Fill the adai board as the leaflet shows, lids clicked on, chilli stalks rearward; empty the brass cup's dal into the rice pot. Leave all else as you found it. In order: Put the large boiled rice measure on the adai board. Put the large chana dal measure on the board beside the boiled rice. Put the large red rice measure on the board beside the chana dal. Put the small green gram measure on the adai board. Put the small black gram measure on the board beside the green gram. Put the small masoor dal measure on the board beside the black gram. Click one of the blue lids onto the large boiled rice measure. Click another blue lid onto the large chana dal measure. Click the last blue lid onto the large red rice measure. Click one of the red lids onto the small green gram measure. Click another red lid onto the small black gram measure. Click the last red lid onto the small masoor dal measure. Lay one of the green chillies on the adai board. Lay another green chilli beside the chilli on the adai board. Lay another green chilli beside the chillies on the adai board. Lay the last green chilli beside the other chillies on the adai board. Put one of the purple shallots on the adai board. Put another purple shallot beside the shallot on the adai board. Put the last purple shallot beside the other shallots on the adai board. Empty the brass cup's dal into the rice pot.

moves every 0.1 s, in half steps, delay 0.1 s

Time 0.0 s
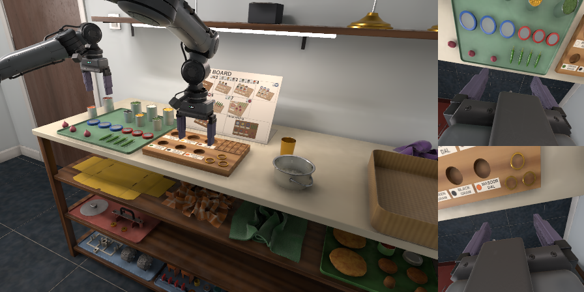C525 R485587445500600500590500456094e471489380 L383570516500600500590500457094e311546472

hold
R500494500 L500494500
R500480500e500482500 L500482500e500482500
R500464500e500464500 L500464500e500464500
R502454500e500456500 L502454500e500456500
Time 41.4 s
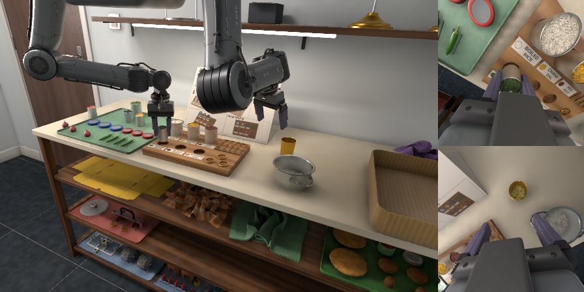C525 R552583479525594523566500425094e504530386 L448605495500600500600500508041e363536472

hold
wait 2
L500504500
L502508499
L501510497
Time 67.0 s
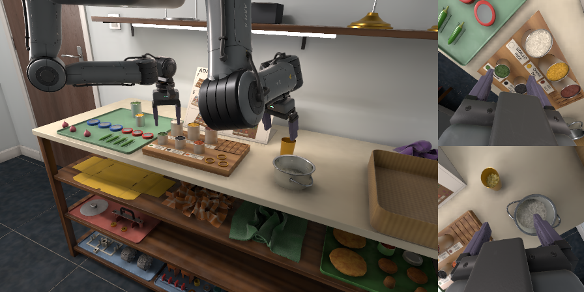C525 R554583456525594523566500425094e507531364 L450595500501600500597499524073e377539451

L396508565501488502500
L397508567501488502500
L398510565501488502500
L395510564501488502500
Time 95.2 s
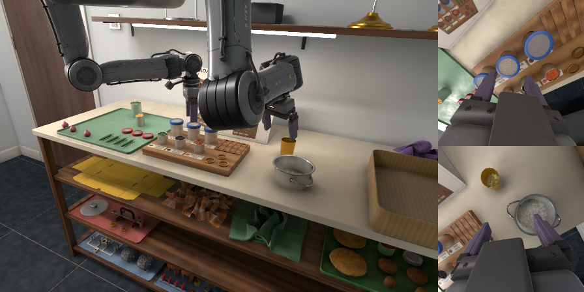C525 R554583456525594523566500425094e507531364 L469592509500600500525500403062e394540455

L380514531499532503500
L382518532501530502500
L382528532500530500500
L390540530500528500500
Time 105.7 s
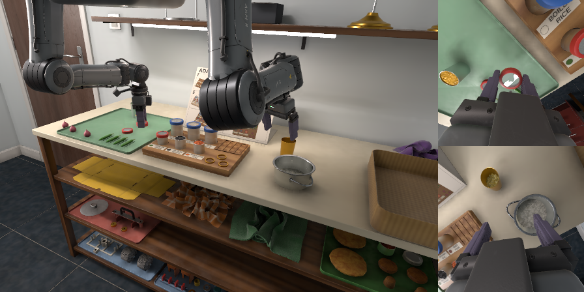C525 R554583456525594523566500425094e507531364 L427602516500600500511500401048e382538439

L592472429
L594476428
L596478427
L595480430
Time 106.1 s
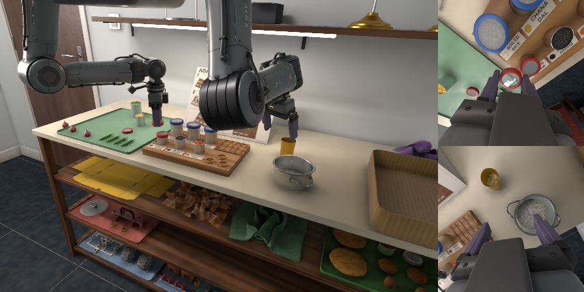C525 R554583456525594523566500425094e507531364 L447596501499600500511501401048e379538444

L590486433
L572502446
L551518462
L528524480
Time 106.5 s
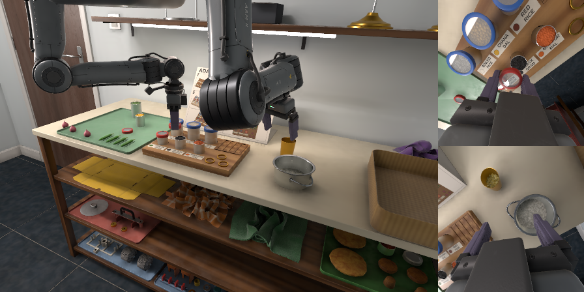C525 R555583456526594523566500425094e507531364 L465595488499600500511500401048e383540451

L510520493
L502512499
L498506501
hold
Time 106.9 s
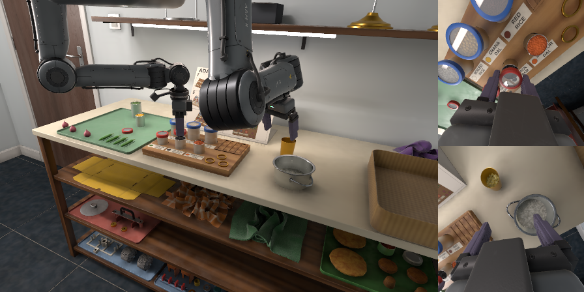C525 R554583456525594523566500425094e507531364 L467598486500600500511500401048e384540452

hold
hold
L501510502
L501520502
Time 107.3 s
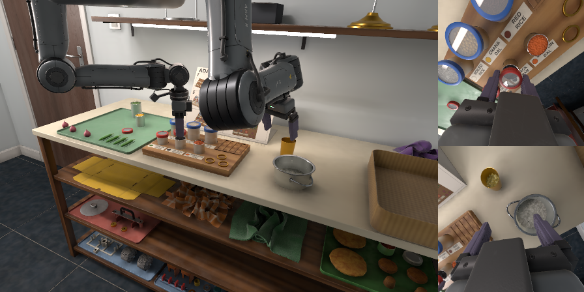C525 R554583456525594523566500425094e507531364 L467599486500600500511500401048e384540452

L499522503
L500522500
L500522500
L500522500
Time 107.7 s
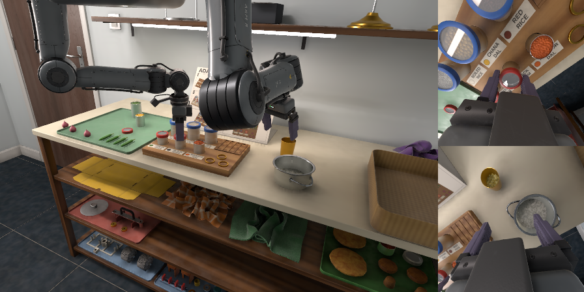C525 R554583456525594523566500425094e507531364 L467604486500600500511500401048e384540453

L500520500
L497522499
L497524499
L497520499
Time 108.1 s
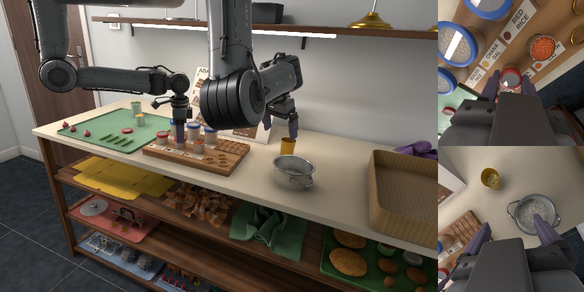C525 R554583456525594523566500425094e507530364 L467605486500600500511500401048e384540453

L497512499
L497502499
L497500499
hold
hold
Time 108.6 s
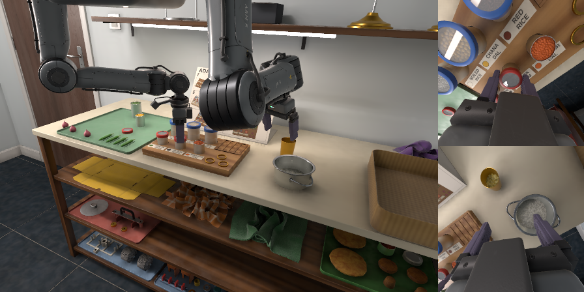C525 R555583456525594523566500425094e507531364 L467605486500600500511500401048e384540453

hold
L498500501500500500510
hold
hold
L500500500
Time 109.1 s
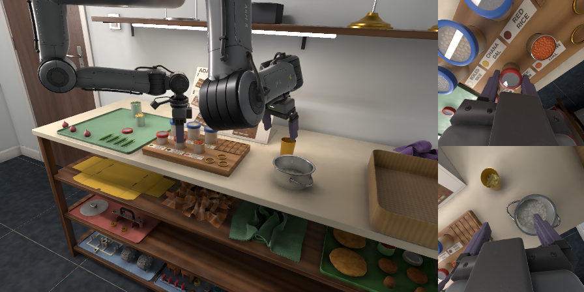C525 R554583456525594523566500425094e507531364 L467605486500600500511500401048e383540453

hold
hold
L498490501500498500505
L495474504
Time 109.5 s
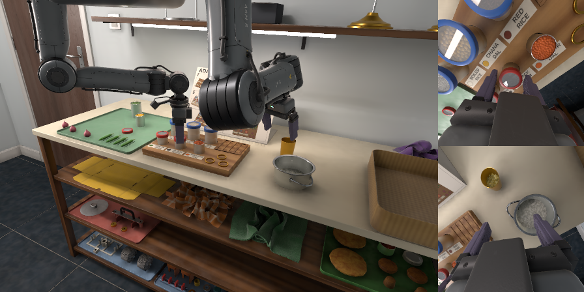C525 R554583456525594523566500425094e507531364 L467605486500600500511500401063e383540453

L475466517500498500500
L446468539500494500500
L420480554500492500500
L409492564500492500500
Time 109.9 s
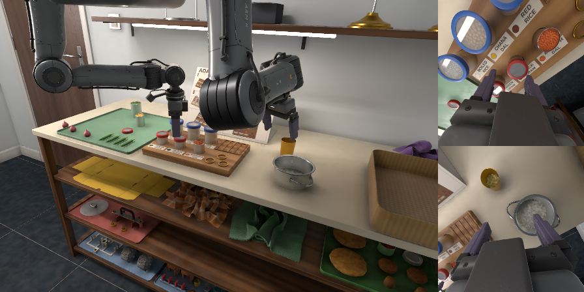C525 R555583456525594523566500425094e507531364 L458598492500600500515500401063e379539446

L405500566501492502500
L404504568501492502500
L402504569500492500500
L402504569500490500500
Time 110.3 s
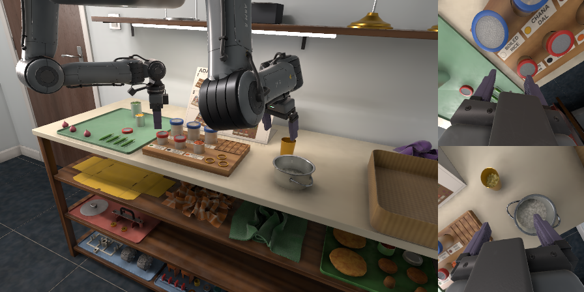C525 R554583456525594523566500425094e507531364 L437598507500600500521500402063e381537437

L404504568501490502500
L405504570501490502500
L405508570501492502500
L408516567501492502500
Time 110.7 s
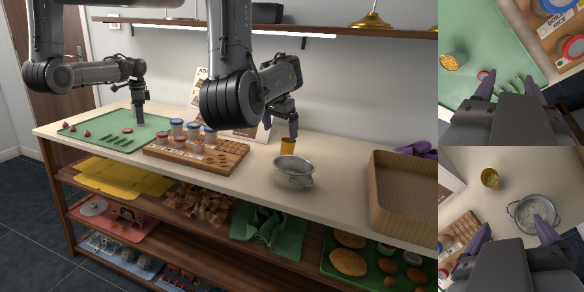C525 R554583456525594523566500425094e507531364 L416599522500600499528499404063e390538438

L422530555503492501500
L449542538
L473540522500498500500
L489528510
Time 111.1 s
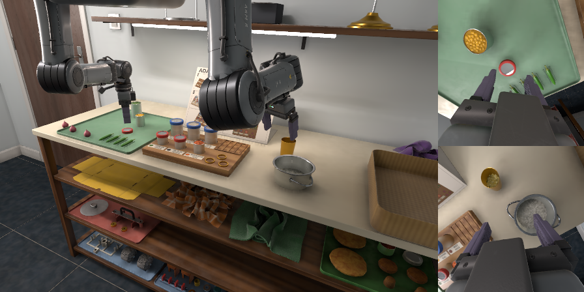C525 R554583456525594523566500425094e507531364 L401607532500600500532500405063e391539444

L500516504
hold
hold
L500500500
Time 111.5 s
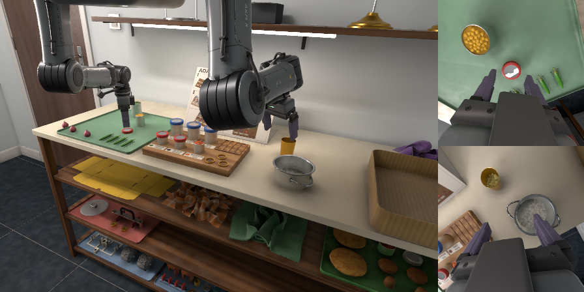C525 R554583456525594523566500425094e507531364 L401610533500600500532500405063e390539445

hold
L500508500
L502520499500498500500
L502530499
L501536497
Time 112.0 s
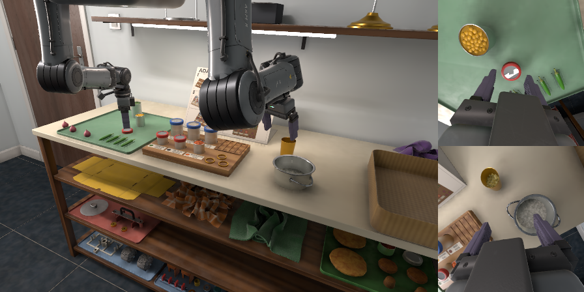C525 R554583456525594523566500425094e507531364 L401613533500600500533500406063e388540446

L500532500500500500460
L500520500500500500460
L500510500500500500460
L500504500
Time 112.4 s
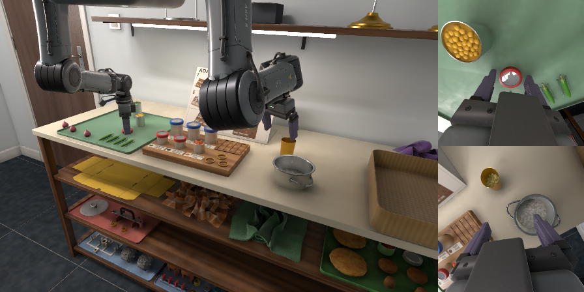C525 R554583456525594523566500425094e507531364 L401618533500600500533500406054e386540447

L500500500500500500460
L500500500502500499490
L500500500500500500490
L500500500500500500490
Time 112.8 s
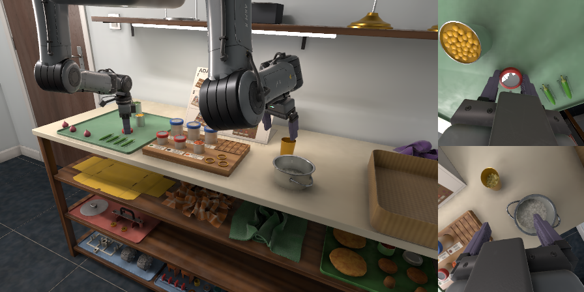C525 R554583456525594523566500425094e507531364 L401619533500600500533500406047e386540447

hold
hold
hold
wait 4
L504478498
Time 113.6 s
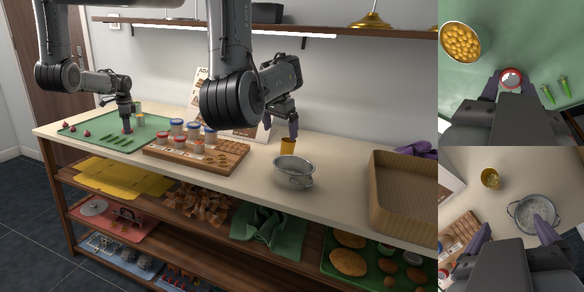C525 R554583456525594523566500425094e507531364 L401619533500600500533500406047e386540447

L510454493
L535440476
L564436458
L588446442
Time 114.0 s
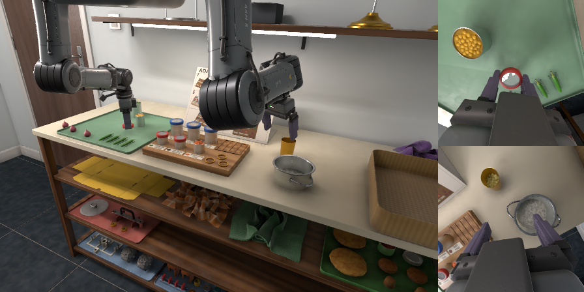C525 R554583456525594523566500425094e507531364 L406608529500600501533500406047e388539441

L598462435
L603476433
L607482431
L607484431
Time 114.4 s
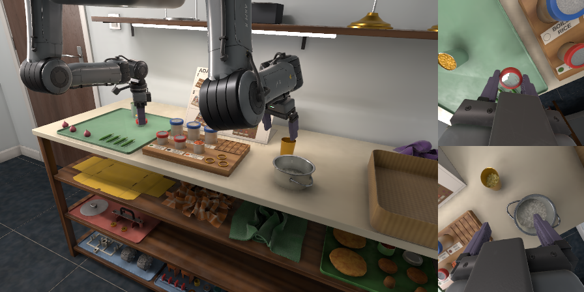C525 R554583456525594523566500425094e507531364 L428600515500600500533500406047e381537438

L608484433
L607484431
L607484431
L607486431
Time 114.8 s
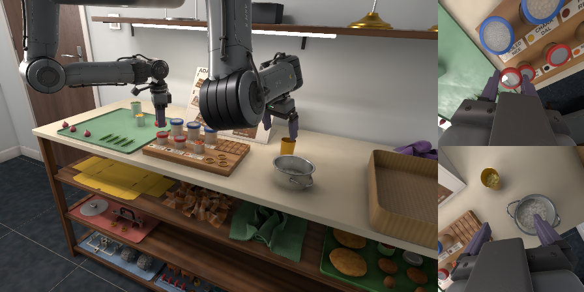C525 R554583456525594523566500425094e507531364 L451596500500600501533500406047e379539447

L608486430
L607486431
L603490433
L583506447
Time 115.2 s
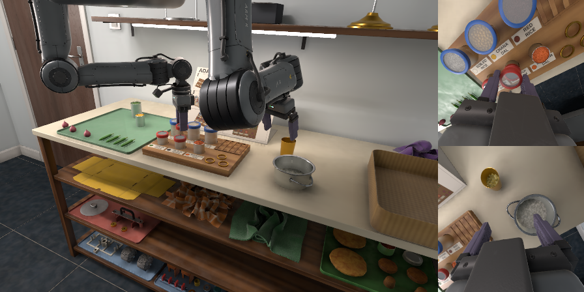C525 R554583456526594523566500425094e507530364 L474593485500600500533500406047e391540456

L560520462
L532524478
L510522493
L502514499
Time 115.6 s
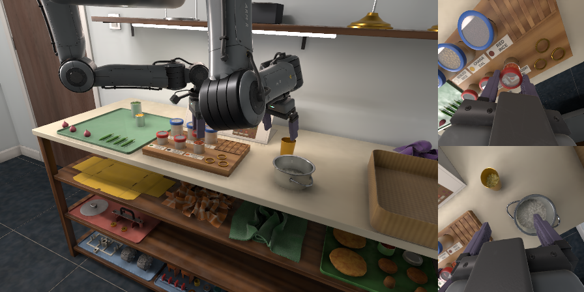C525 R555583456526594523566500425094e507531364 L485597477500600500533500406047e397540457

L500506500
hold
L498502501
hold
